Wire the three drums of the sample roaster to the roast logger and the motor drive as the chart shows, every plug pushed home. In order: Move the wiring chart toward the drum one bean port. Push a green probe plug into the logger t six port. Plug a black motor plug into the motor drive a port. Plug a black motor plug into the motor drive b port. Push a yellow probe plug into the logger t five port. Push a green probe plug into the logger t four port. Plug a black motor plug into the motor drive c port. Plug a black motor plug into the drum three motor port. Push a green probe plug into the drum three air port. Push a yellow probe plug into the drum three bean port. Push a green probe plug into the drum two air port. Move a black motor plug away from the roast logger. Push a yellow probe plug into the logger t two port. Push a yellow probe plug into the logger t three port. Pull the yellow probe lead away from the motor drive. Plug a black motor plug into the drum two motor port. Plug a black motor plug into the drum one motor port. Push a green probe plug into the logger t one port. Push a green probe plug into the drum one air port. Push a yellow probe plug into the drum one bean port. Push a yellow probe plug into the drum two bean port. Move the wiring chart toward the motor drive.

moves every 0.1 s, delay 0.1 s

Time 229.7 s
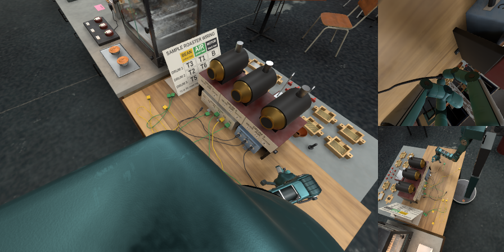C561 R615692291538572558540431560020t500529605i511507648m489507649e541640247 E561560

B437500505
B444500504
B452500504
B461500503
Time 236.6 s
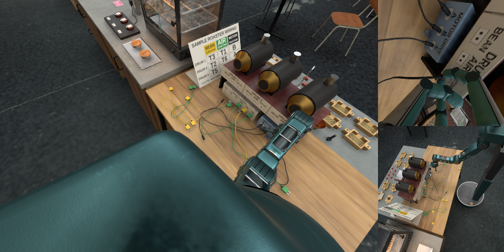C561 R621673335554575538561433543021t500529604i512507648m489507648e553623275 E561560

R504500503
hold
hold
hold
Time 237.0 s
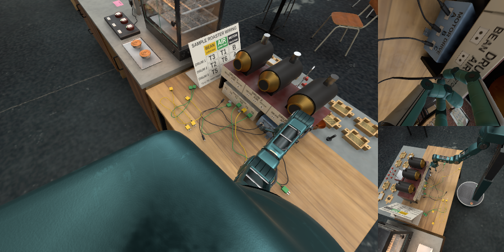C561 R621673335554575538561433543021t500529604i512507648m489507648e553623275 E561560

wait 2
Ri508504498m492504498
Rt500500501m492504499
Ri508504498m492504498
Rt500500502i507504502m493504502
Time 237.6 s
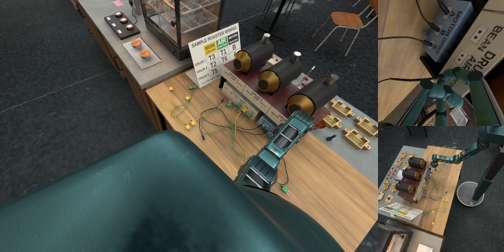C561 R622673335555574539561433543029t500529605i517510646m484510646e553622275 E561560

Ri500500504m499501504
Ri495497503m504498503
Ri495497502m505497502
Ri498499503m502499503
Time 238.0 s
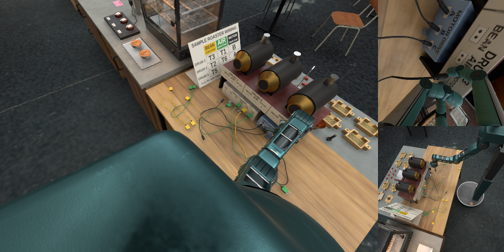C561 R622673335555574539561433543030t500530607i517510649m482510650e553622275 E561560

hold
hold
Ri500500501
hold
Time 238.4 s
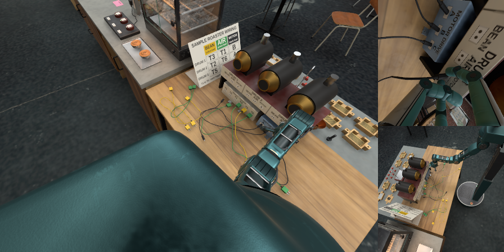C561 R622673335555574539561433543030t500529607i517510652m482510653e553622275 E561560

R500500499
R498502498
R497504497
R496505498
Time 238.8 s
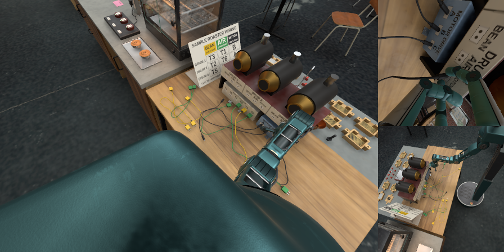C561 R621673334555574539561433543030t500530607i517510652m483510653e553623274 E561560

R497503498
hold
hold
hold
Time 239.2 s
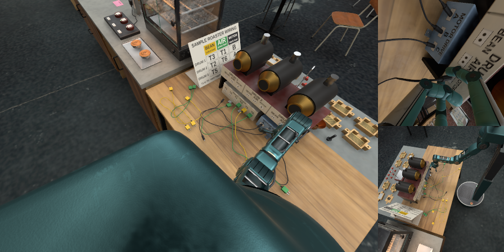C561 R620674334555574539561433543030t500530607i517510652m483510653e552624274 E561560

Ri494496500m507496500
hold
hold
Ri496498499m505497499
Ri494496499m507496498
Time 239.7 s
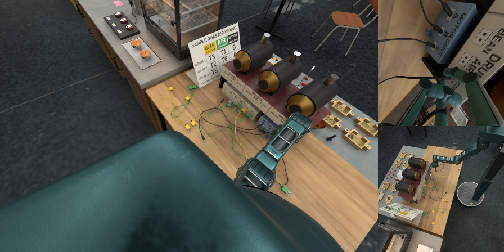C561 R620674334555574539561433543023t500529607i513508653m487508654e552624274 E561560

Ri491495497m509495496
Ri489494496m511494495
R500501500i488493494m512493493
Ri487493492m513493492
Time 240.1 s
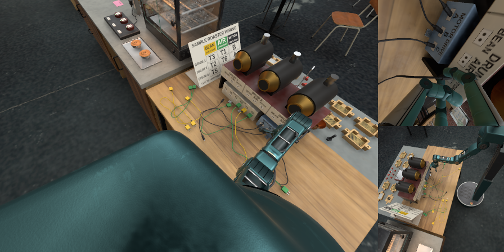C561 R620674334555574539561433543022t500530607i512507654m488507654e552624274 E561560

hold
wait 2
Ri487492493m514492493
Ri486492492m515492492
hold
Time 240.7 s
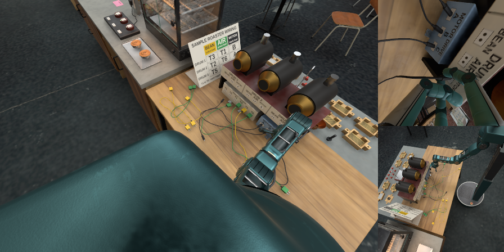C561 R620675334555574539561433543021t500530607i512507653m488507653e552624274 E561560

hold
Rt500500498
hold
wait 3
R499498500
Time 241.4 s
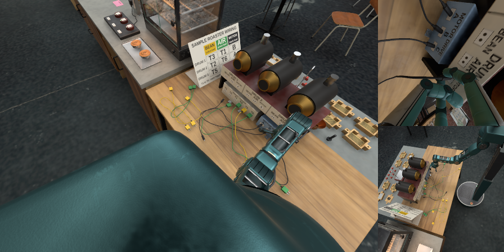C561 R620675334555574539561433543021t500529605i512507653m488507653e552624274 E561560

R500496501
hold
R501497501
R503498503
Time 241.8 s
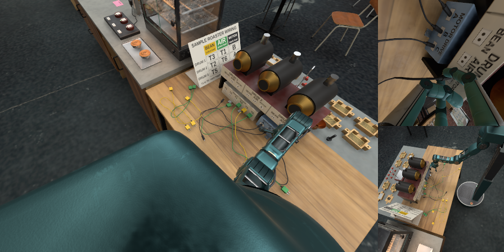C561 R620674334555575538561433543021t500529605i512507653m488507653e552624274 E561560

R504499504
R506498505
R507498505
R508498506
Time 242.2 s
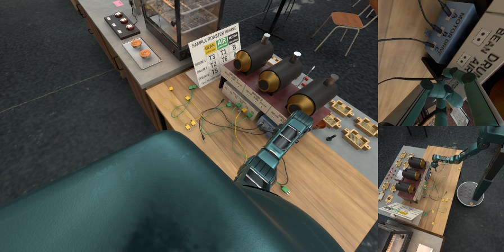C560 R622674335554575538561434543021t500529605i511507653m489507653e554622275 E561560

R509499506
R510498507t500500501
R510498507
R509498507t500500502
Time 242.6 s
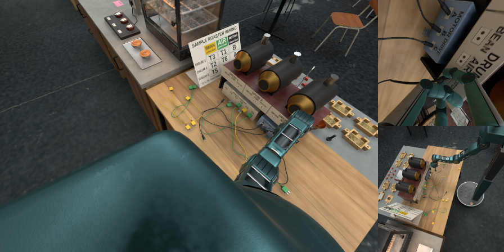C561 R623674336554575538561434543018t500529606i510506652m490506652e555621276 E561560

R509497507m513493493
R507495505i489494494m511494494
hold
R501494501
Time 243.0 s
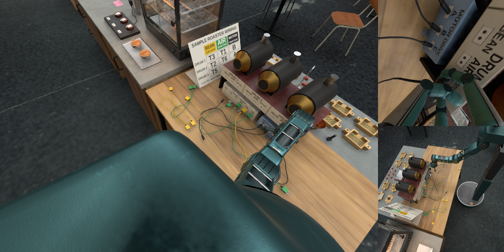C561 R623675336554575538561434544015t500529607i508505651m492505652e555620276 E561560

R497494498
R497495498
hold
hold
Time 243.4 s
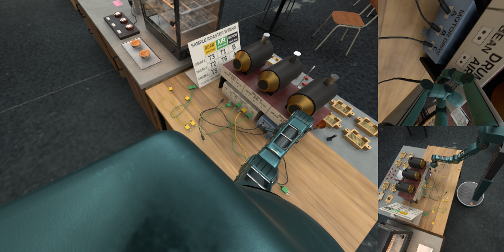C561 R622675335554575538561434543016t500530606i508505652m492505652e553622275 E561560

Ri506504500m494504500
Ri508505499m492505499
hold
Ri508504499m492504499
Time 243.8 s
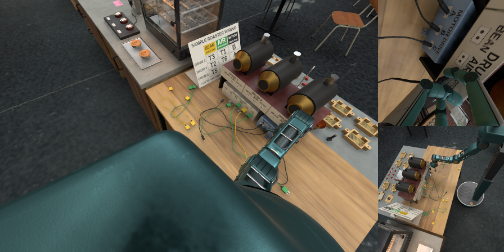C561 R622673336555574539560433543026t500529607i515509651m485509651e554622275 E561560

Rt500500497i505503500
Ri501501501m498501501
Rm501499501
Ri498499501
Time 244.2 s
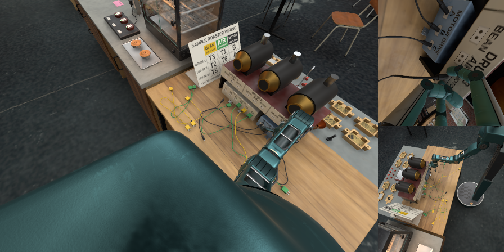C561 R622673335555574539561433543032t500530604i519511652m481511652e553622275 E561560

Rt500500501
hold
Rt500500502
Rt500500502
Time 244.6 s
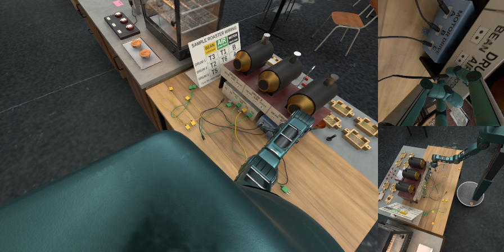C561 R622673335555574539561433543030t500530605i517510652m482510652e554622275 E561560

hold
R498501498
R496502496
R495502496
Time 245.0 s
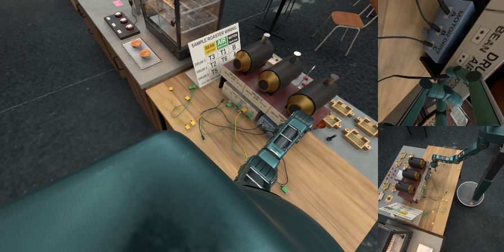C561 R621674334555574539561433543030t500530607i517510652m482510652e553623274 E561560

R497501498
R498501499
hold
R500500500
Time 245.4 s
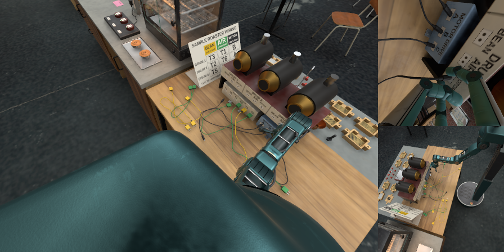C561 R620675334555574539561433543030t500530607i517510652m482510652e552624274 E561560

hold
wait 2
Ri493496501m507496501
hold
Ri494497500
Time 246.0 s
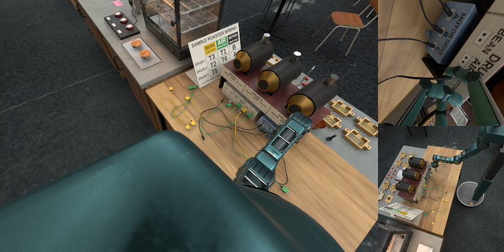C561 R620674334555574539561433543024t500530607i513508654m486508654e552624274 E561560

Ri496498499m505497499
Ri494497497m507496497
Ri492495496m509495496
Ri490494495m511494495
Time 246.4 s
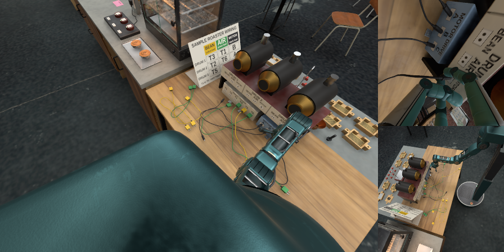C561 R620674334555574539561433543022t500530607i512507654m488507654e552624274 E561560

Ri489493493m512493493
Ri487493492m513492492
Ri486492492
hold
hold
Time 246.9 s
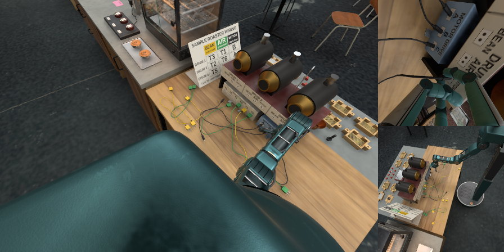C561 R620675334555574539561433543021t500530607i512507653m488507653e552624274 E561560

hold
Ri492495497m509495496
Rt500500498i484491490m516491490
hold
hold
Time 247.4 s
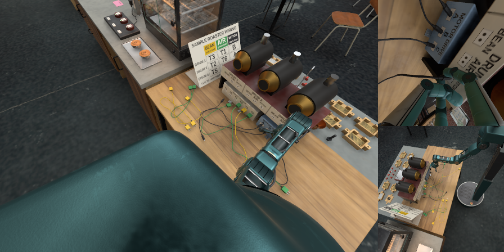C561 R620674334555574539561433543021t500530605i512507653m489507653e552624274 E561560

hold
hold
Rt500500501
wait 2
R500498500
R500497500
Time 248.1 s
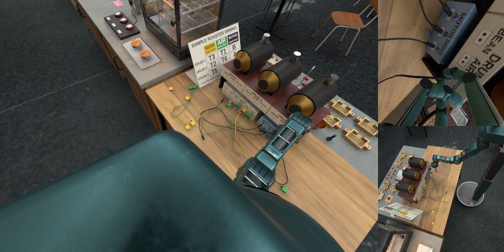C561 R620674334555574539561433543021t500530606i512507653m489507653e552624274 E561560

hold
R501498500
R503499502
R505499503
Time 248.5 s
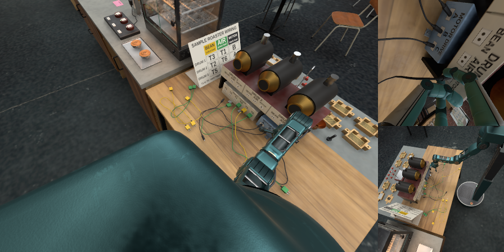C561 R621674334554575538561433543021t500530606i512507653m489507653e552623274 E561560

R506498504
R507498505
R508498506
R509499506
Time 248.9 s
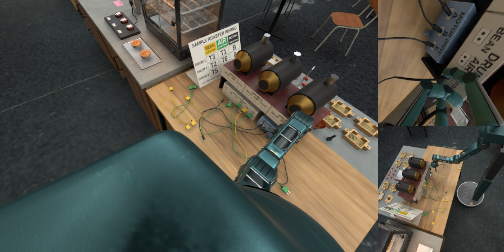C560 R622674335554575538561434543021t500530606i511507652m489506652e554622276 E561560

R510498506t500500501
R510498507
R511497507t500499498
R510498506
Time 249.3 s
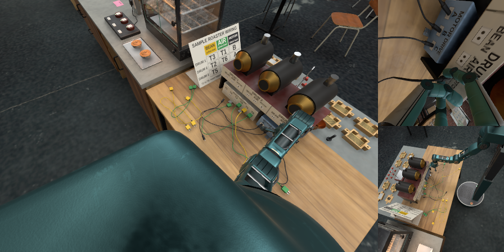C560 R623674336554575538561434543020t500530606i511506652m489506652e555621276 E561560

R509497506
R508497505
R504498503
R501498500
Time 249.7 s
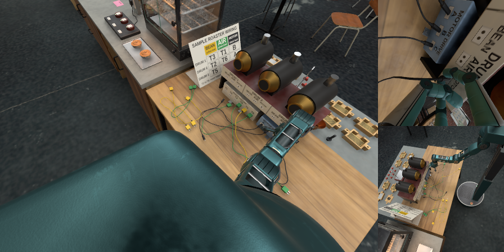C561 R623674336554575538561434543020t500529604i511507652m489506652e555621276 E561560

R500498500
R501498500
hold
hold
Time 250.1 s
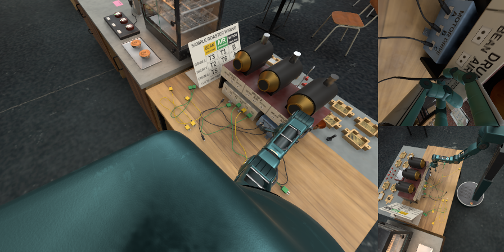C561 R622674335554575538561433543020t500529604i512507652m489506652e553622275 E561560

Ri502501499m498501499
Rt500500499i508504499m492504499
hold
Ri508504499m492504499
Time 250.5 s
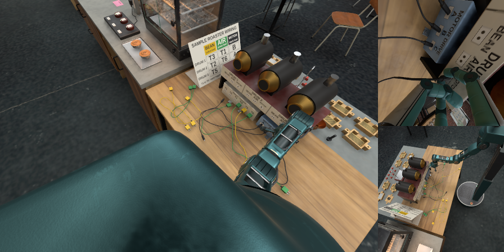C561 R622674335555574539561433543026t500529604i516509651m485509651e554622275 E561560

Rt500500501i510506501m489506501
Ri507504501m492504501
Rt500501502
Rt500501502m499501501
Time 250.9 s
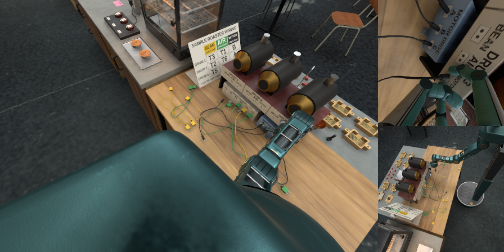C561 R622674335555574539561433543041t500529604i525514652m475514652e554622275 E561560

Rt500501502i500500501
Rt500500501
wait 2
R498496499
R497492497500501500500
R496488493500503501500
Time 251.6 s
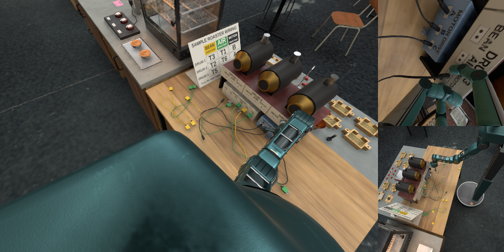C561 R622672334555574538561433543042t500529606i525515653m474515653e553623274 E561560

R496487488500507501500
R498489482499512502500
R500494477499516502500
R502499474499518503500
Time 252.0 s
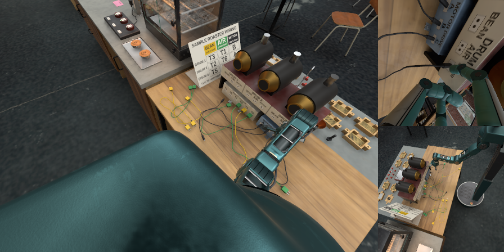C561 R621668327558576529568435533042t500529606i525515653m474515653e552625272 E561560

R504503473500520504500
R505507469500524504500
R503512464499527504500
R502515462500529505500
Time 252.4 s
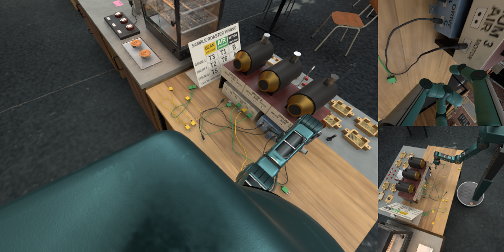C561 R622672311560580505580440504042t500529606i525515653m474515653e552627269 E561560

R502516462501530505500
R503518461501530505500
R502520461501529504500
R500522464501529503500
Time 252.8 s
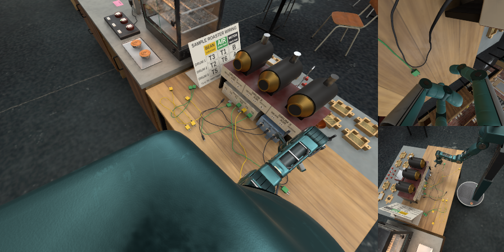C561 R623680295552584482577445468042t500529606i525515653m474515653e553629263 E561560

R498524467500529501500
R496526472499526499500
R494527479497523498500
R494524485496519497500
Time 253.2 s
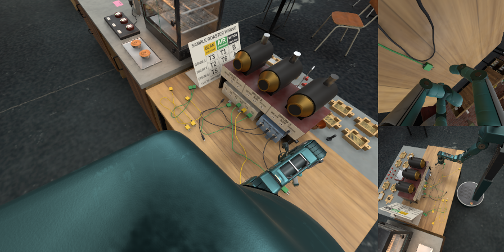C561 R621690283542582462560443444042t500529606i525515653m474515653e552630260 E561560

R494521489496515497500
R495517492497511498500
R496512494498507499500
R498507497499504499500
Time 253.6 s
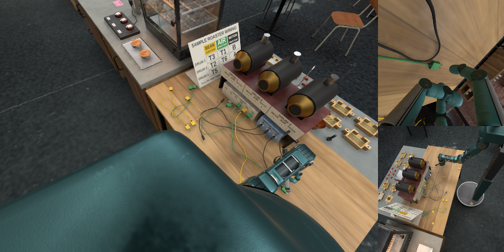C561 R619697280538580453550439438042t500529606i525515653m474515653e551630261 E561560

R499504498
R499501499500501500500
R500500500
hold
